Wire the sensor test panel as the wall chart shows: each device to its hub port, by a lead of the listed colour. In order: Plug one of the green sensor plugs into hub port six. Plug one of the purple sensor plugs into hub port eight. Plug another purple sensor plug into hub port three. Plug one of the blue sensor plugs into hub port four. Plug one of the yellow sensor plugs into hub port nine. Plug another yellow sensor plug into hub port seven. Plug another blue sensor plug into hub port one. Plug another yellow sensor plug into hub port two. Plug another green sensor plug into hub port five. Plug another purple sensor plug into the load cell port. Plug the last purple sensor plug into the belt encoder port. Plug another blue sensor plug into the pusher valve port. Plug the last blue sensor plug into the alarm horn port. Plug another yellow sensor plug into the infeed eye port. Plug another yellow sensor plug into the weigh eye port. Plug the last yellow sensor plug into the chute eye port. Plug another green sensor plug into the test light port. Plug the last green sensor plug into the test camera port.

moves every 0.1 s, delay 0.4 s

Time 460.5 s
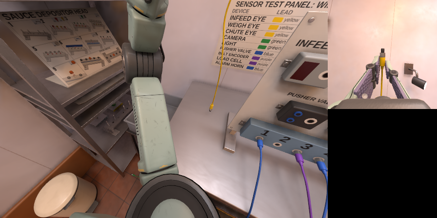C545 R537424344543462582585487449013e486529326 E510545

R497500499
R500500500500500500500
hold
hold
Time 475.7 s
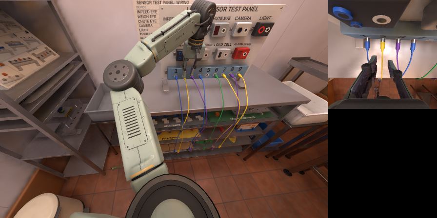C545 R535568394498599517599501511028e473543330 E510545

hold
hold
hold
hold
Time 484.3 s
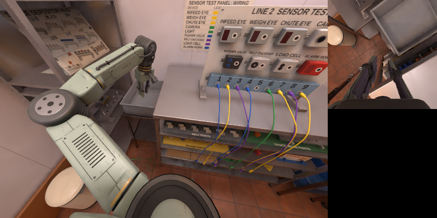C545 R472595386483598509568505574028e437552305 E510545

R471551492501490500500e487525485
R471552492501490499500e488528485
R470553493501490499500e490527486
R470553493501490500500e492528488
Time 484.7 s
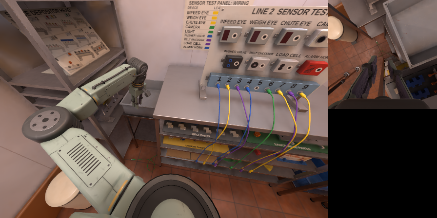C545 R460617383482598507555504583028e430561299 E510545

R472551494501491500500e494525489
R471553494500491500500e496525491
R471554495500491500500e498528493
R471553496500491500500e500528495
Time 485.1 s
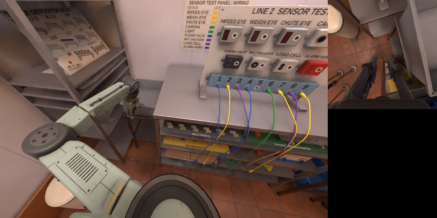C545 R448638380482598506543503590028e425572293 E510545

R471552495500491500500e501528494
R470551495500491499500e502526495
R470551495501491499500e503526496
R470549494502490500500e504526496
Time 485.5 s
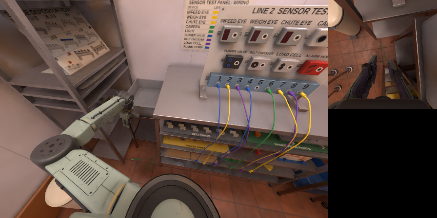C545 R436660378482598503531503595028e423583290 E510545

R474542493502491500500e504524495
R482532494502493500500e503518496
R491522497
R496512499501499500500
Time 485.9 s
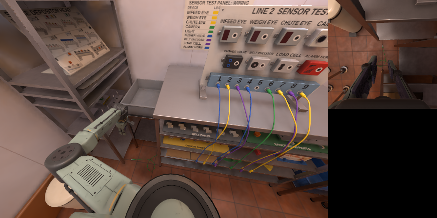C545 R423682376483599501518502598028e424595289 E510545

R498506500501499500500
R499502500
R500501500
hold
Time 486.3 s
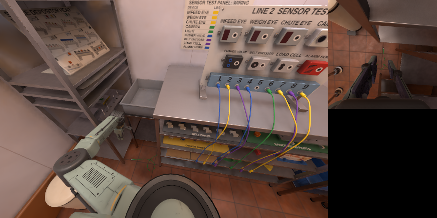C545 R417695373483599501510500600028e426603288 E510545

hold
hold
R500500500
R500503500
R500506500e500506501
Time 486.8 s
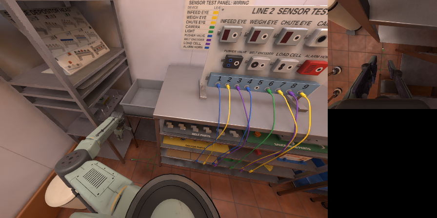C545 R416695373483598502509500600028e426604287 E510545

R501510500e500510500
R501513500e500514500
R500516500e500516500
R500520500e500519501
R500523500e500521501
R500525500e501524501
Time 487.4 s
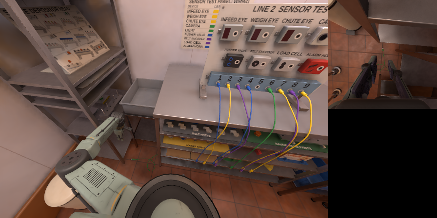C545 R416696373483598502509500600028e426604288 E510545

R500526500e501525501
R500524500e501524500
R500520500e500520500
R500519500e500519500
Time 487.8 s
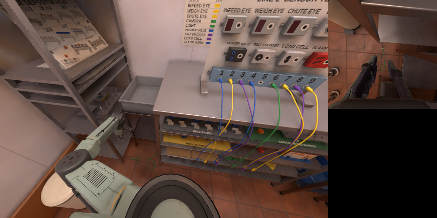C545 R416696373483598502509500600028e426606288 E510545

R500520500e500520500
R500520500e500520500
R500519500e500519500
R500518500e500518500
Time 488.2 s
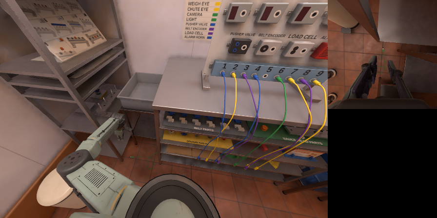C545 R416698373483598502509500600028e427605288 E510545

R500518500e500518500
R500518500e500519500
R500519500e500519500
R500518500e499519500
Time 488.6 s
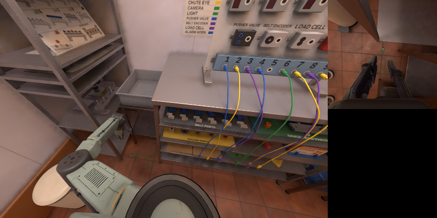C545 R416697373483598502509500600028e427605288 E510545

R500521500e499521500
R500523500e500523500
R500523500e500523500
R500522500e500522500
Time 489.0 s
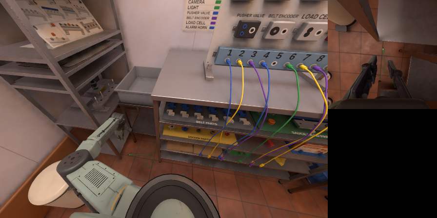C545 R416698373483598502509500600028e427605288 E510545

R500522500e500522500
R500522500e500522500
R500523500e500523500
R500522500e500522500
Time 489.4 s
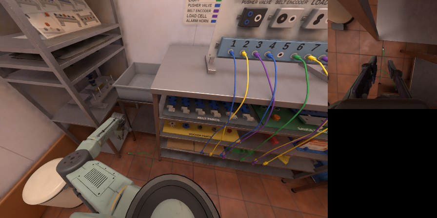C545 R416697373483598502509500600028e427606288 E510545

R500521500e500521500
R500521500e500521500
R500521500e500521500
R500521500e500521500
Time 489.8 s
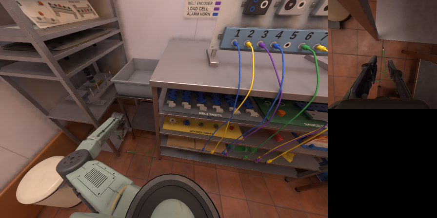C545 R417697373483598502509500600028e427606288 E510545

R500521500e500521500
R500522500e500521500
R500520500e500521500
R500521500e500521500
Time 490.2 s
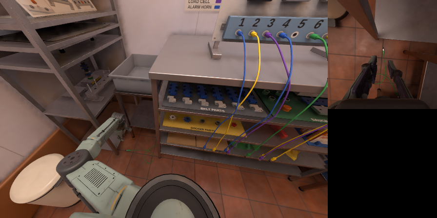C545 R416697373483598502509500600028e427606288 E510545

R500521500e500521500
R500521500e500521500
R500520500e500521500
R500520500e500520500
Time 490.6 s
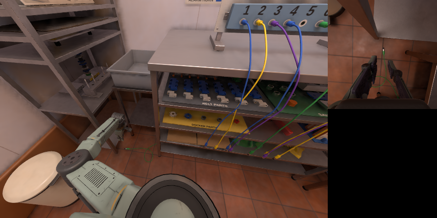C545 R416697373483598502509500600028e427606288 E510545

R500520500e500520500
R500520500e500520500
R500520500e500520500
R500519500e500519500
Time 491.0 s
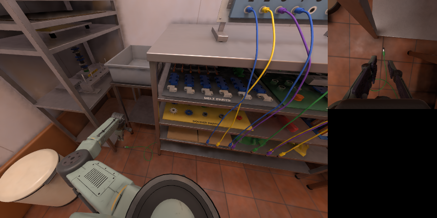C545 R417697373483598502509500600028e427605288 E510545

R500520500e500520500
R500520500e500520500
R500517500e499518500
R500514500e498516499
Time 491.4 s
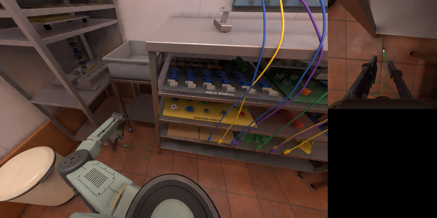C545 R417697373483598502509500600028e427605288 E510545

R500511500e498513499
R500507500e499508499
R500503500e500504500
hold
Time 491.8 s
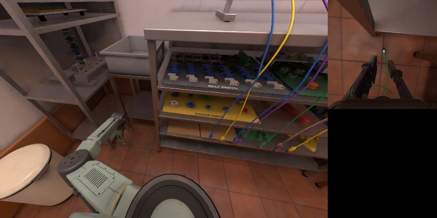C545 R417697373483598502509500600028e426605288 E510545

hold
hold
R500501500
R500506500e501505501
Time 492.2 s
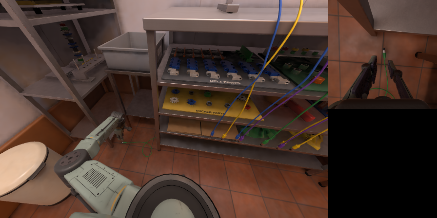C545 R417695373483598502509500600028e426603287 E510545

R500511500e500511500
R500514500e500514500
R500509500e500511500
Re500503500
hold
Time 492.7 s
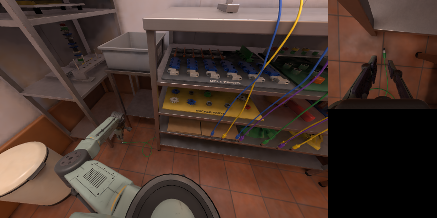C545 R416696373483598502509500600028e426605288 E510545

hold
R501498501500499499500
R502498503500498498500
R501509505500497499500
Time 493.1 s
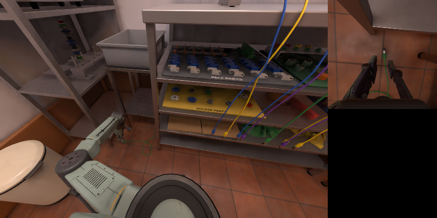C545 R417696373483598502509500600028e426604287 E510545

R500521505500497501500
R500522504500497501500
R500514503500498501500
R500507502
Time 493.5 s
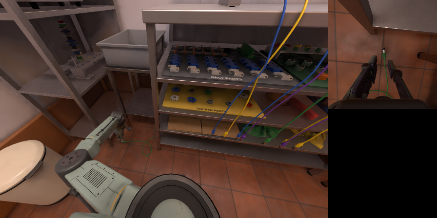C545 R417695374484599502507500600028e426604288 E510545

R500504500
hold
R500501500
hold
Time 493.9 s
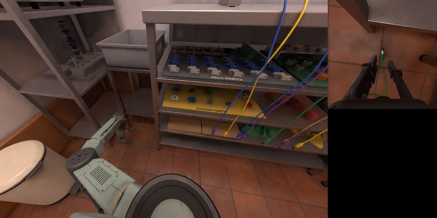C545 R417702376483599501504500600028e430608291 E510545

hold
hold
R500506500
R499513500
R499523500e507509506
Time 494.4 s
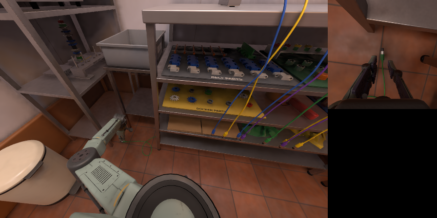C545 R417703376483599501503500600028e430609292 E510545

R499529500e510512508
R500528500500501501500
R499521500
R499514500
R499509500
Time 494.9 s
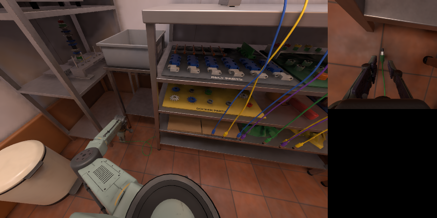C545 R416708376483599500503500600028e432611293 E510545

hold
R500503500
hold
hold
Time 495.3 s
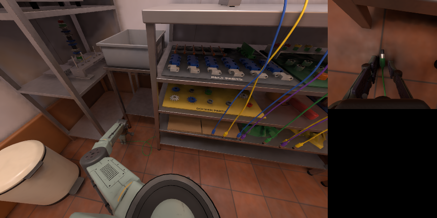C545 R416718376482598500504500600028e436616296 E510545

R501502500
R501501500501500500471
hold
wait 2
R501500500
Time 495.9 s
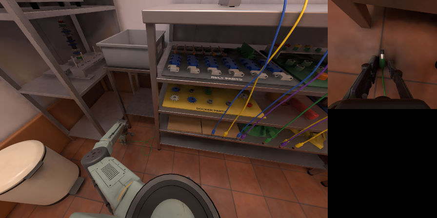C545 R416718376482598500504501600029e436616296 E510545

hold
R500497500
R500483500
R501467500e486481493
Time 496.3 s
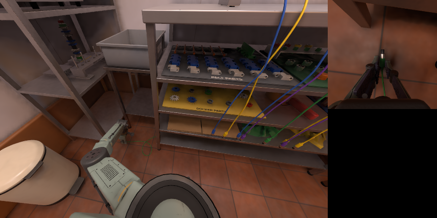C545 R416718376482598501504500600014e436616296 E510545

R501458500
R501461500
R500475500
R500491500
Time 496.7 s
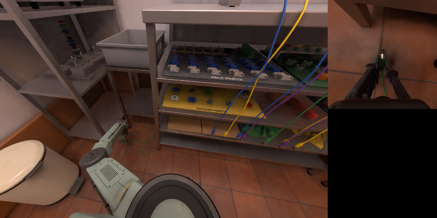C545 R417714376482598501504499600013e433613293 E510545

hold
R500500500
hold
R500498500
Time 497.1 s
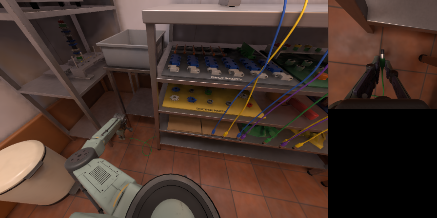C545 R417701376482598501504499600013e429607291 E510545

R500495500e500494501
R500492500e500490501
R500488500e500487501
R500486500e500485501
R499481500e500481501
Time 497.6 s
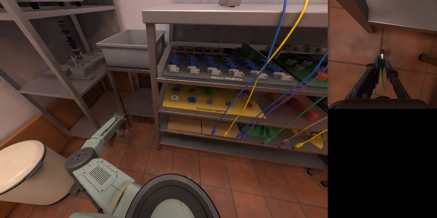C545 R417700376482598501504500600013e429607291 E510545

R500479500e500479501
R500476500e500477500
R500473500e499476499
R499472500e499475499
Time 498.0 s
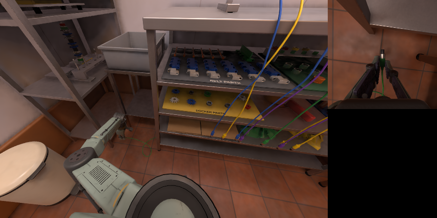C545 R417700376482598501504500600013e429607291 E510545

R500474500e499476500
R501477500e500477501
R501478500e500478501
R500479500e501478501
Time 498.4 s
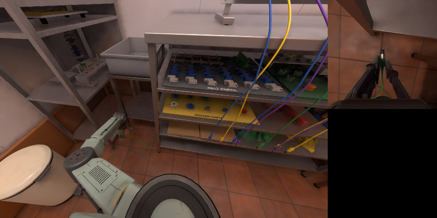C545 R417700376482598501504500600013e429606291 E510545

R500477500e500477500
R500477500e500477500
R500477500e500477500
R500478500e500478501
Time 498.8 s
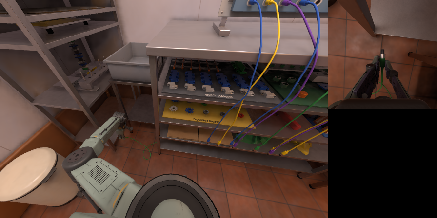C545 R417699376482598501504500600013e428605291 E510545

R500479500e500479501
R500479500e500479501
R500479500e501479501
R500477500e500477500
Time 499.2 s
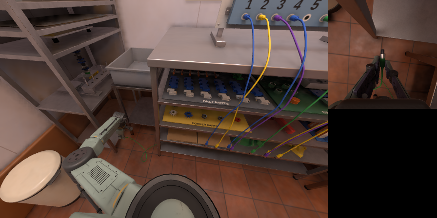C545 R417699376482598501504500600013e428606291 E510545

R500478500e500478500
R500477500e500478500
R500476500e500477500
R500477500e500477501
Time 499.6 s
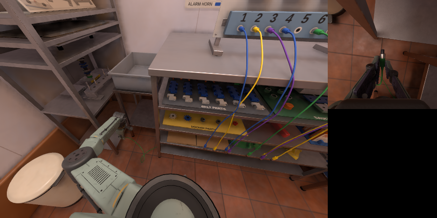C545 R417699376482598501504500600013e429605291 E510545

R500478500e500477501
R500478500e500478500
R500478500e500478500
R500477500e500478500
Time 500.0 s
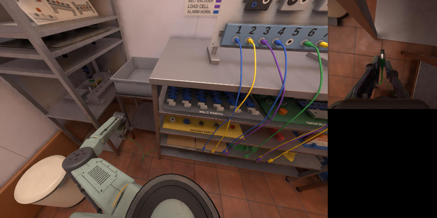C545 R417699376482598501504500600013e428606291 E510545

R500477500e500478500
R500478500e500478501
R500479500e500478501
R500479500e500479500
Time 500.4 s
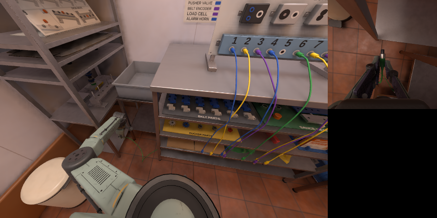C545 R417699376482598501504500600013e428605291 E510545

R500477500e500479500
R500478500e500478500
R500480500e501479501
R500478500e500478501
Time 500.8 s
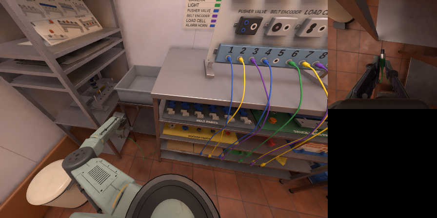C545 R417699376482598501504500600013e428605291 E510545

R500477500e500478500
R500476500e500477500
R500477500e500477500
R500478500e500477501
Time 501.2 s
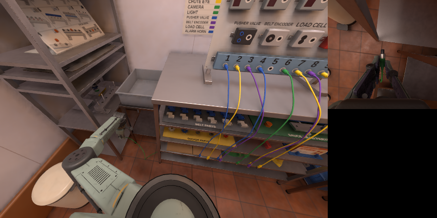C545 R417699376482598501504500600013e429605291 E510545

R500479500e500478501
R500481500e501480501
R500485500e502482502
R500488500e501486501
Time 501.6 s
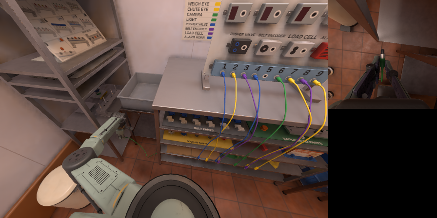C545 R417699376482598501504500600013e429606291 E510545

R500491500e500491501
R500495499e499494500
Re499496500
hold
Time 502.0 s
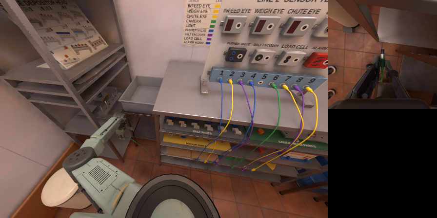C545 R417700376482598501504500600013e429607291 E510545

hold
hold
R500498500
R500494500e501496500
